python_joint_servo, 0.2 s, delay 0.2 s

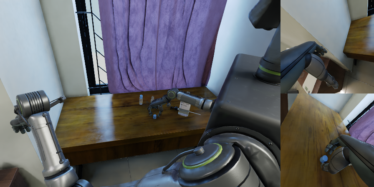R joints 2 35 89 46 -55 -18, 552 -481 789, 0 1 -100, 97 26 0, 45, tips 18 25 148, 28 88 150, 7 87 149, -11 48 78, -25 46 70. L joints 41 17 102 14 -104 14, 729 265 1112, 0 0 -100, -100 0 0, 114, tips 18 13 147, 25 -124 148, 5 -124 149, -15 -125 145, -33 -123 122. Torso joints 863. Camera 133 445 1638, 44 -71 -54, -84 -54 4
right.servo_j([0.036, 0.602, 1.548, 0.797, -0.965, -0.321])
right.gripper.move(0.045)
right.move_thumb(0.018, 0.025, 0.148)
right.move_index(0.028, 0.088, 0.150)
right.move_middle(0.007, 0.087, 0.149)
right.move_ring(-0.011, 0.048, 0.078)
right.move_little(-0.025, 0.046, 0.070)
left.servo_j([0.719, 0.304, 1.782, 0.249, -1.824, 0.247])
left.gripper.move(0.114)
left.move_thumb(0.018, 0.013, 0.147)
left.move_index(0.025, -0.124, 0.148)
left.move_middle(0.005, -0.124, 0.149)
left.move_ring(-0.015, -0.125, 0.145)
left.move_little(-0.033, -0.123, 0.122)
torso.move(0.863)

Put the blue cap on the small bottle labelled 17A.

right.servo_j([0.037, 0.585, 1.510, 0.797, -0.938, -0.352])
right.gripper.move(0.037)
right.move_thumb(0.018, 0.030, 0.148)
right.move_index(0.028, 0.084, 0.149)
right.move_middle(0.007, 0.084, 0.149)
right.move_ring(-0.012, 0.048, 0.078)
right.move_little(-0.025, 0.047, 0.071)
